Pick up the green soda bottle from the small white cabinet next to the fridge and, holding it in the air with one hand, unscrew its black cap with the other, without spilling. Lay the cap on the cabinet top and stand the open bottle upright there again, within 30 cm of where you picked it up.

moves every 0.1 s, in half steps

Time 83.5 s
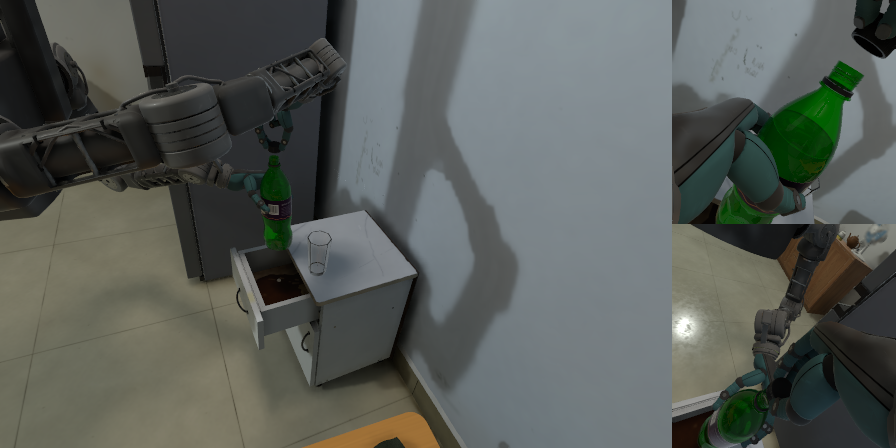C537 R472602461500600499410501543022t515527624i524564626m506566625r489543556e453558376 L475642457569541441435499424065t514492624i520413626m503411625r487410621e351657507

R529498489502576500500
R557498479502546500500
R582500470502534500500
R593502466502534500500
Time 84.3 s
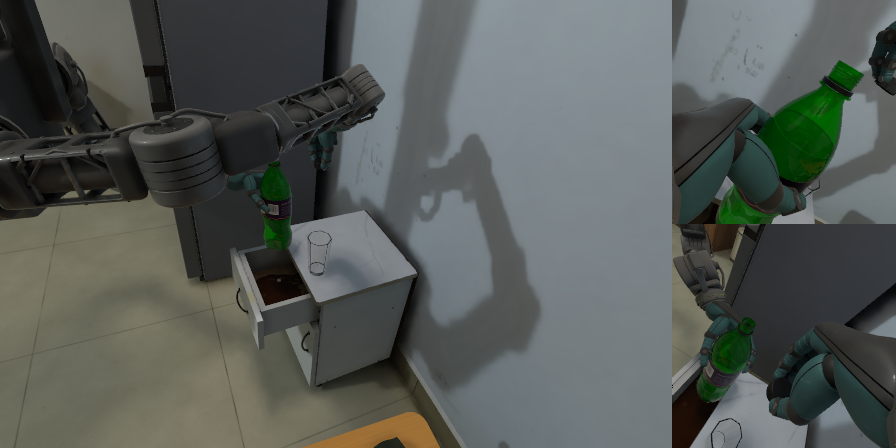C537 R502606449499600500459499591022t515528624i523564625m507566625r489543556e454563364 L475642458569541441435499424065t515492624i520413626m503411625r487411621e351657507

R580560469498538498500
R575570472498538500500
R571572474500538500500
R568576475500538498500e503528505
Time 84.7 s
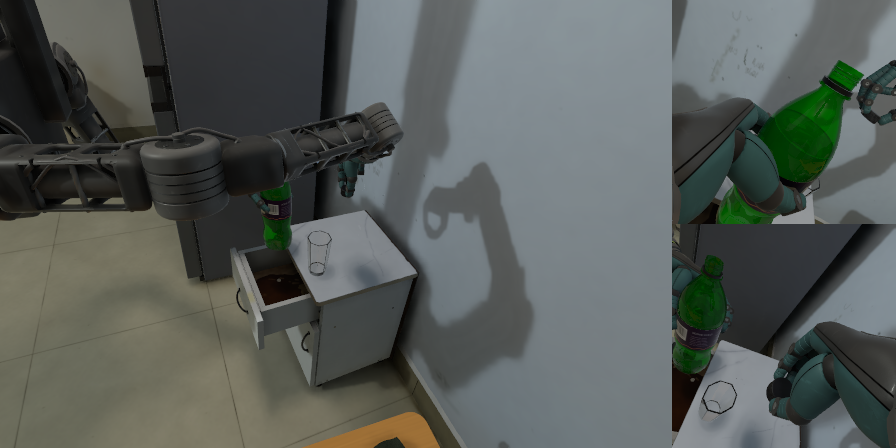C537 R518621444499600500486500599022t515528624i523564625m507566625r489543556e455570364 L475642458569541441435499424065t515492624i520413626m503411625r487411621e351657507

R560582475500538498500
R551588482500538498500
R535596487500538498500
R522600492498538500500
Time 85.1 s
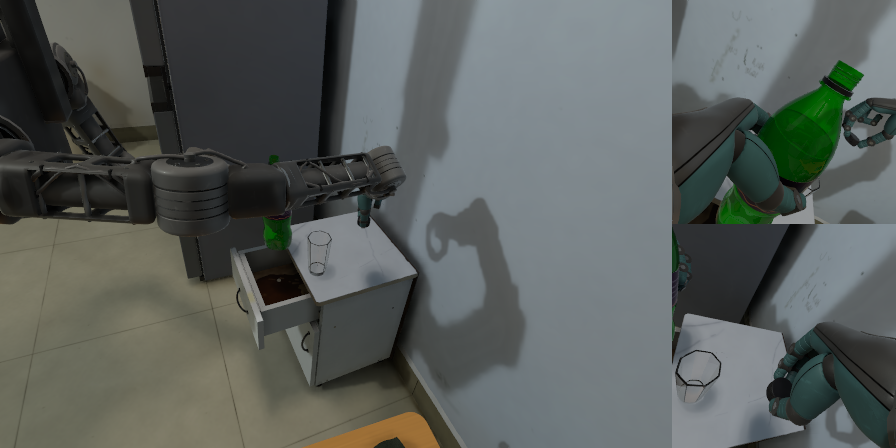C537 R528639440500600500514500599022t515528624i523564625m507566625r489543556e455577364 L475642458569541441435499424065t515492624i520413626m503411625r487411621e351657507

R511602496498536500500e498528491
R506604499500536498500e501528496
R502604500500532498500e498532500
R500604500500526500500e498540512
